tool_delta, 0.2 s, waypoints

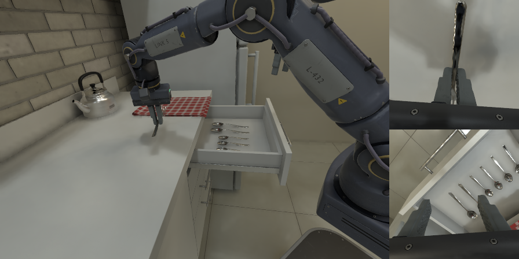R 309 171 723, -9 99 5, -77 -3 -63, 66. L -145 267 563, 0 98 18, -100 0 1, 7. Camera 477, -4 48 87, 100 8 0

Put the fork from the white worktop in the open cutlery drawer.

R500469518497492492485 L462461505497500483494
